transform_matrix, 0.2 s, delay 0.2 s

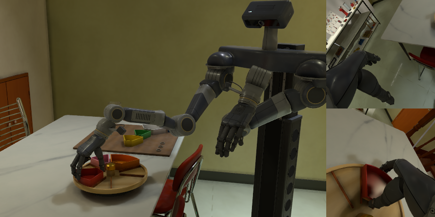R 719 -309 77, 1 0 -100, 99 -13 1, 83, tips 15 -2 125, 24 97 126, 7 97 126, -11 43 55, -22 42 51. L 493 144 243, 0 0 -100, -100 -1 0, 96, tips 15 12 123, 21 -106 124, 4 -106 125, -12 -107 122, -28 -104 102. Base. Camera 1372 729 627, -68 -69 -25, -71 70 1
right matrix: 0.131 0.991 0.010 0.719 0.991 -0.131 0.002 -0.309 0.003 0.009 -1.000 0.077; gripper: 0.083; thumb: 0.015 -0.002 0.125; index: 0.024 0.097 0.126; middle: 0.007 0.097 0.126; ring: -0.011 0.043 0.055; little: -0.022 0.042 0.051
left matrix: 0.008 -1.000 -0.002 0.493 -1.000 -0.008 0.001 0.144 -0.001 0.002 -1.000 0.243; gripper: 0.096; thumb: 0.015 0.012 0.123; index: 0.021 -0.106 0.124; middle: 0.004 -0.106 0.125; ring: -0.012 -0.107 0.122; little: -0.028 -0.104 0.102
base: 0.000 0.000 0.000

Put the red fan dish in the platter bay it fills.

right matrix: 0.322 0.947 0.014 0.715 0.947 -0.322 -0.004 -0.325 0.001 0.015 -1.000 0.077; gripper: 0.068; thumb: 0.015 0.012 0.126; index: 0.023 0.090 0.127; middle: 0.006 0.090 0.126; ring: -0.011 0.044 0.055
left matrix: 0.008 -1.000 -0.001 0.493 -1.000 -0.008 0.001 0.144 -0.001 0.001 -1.000 0.243
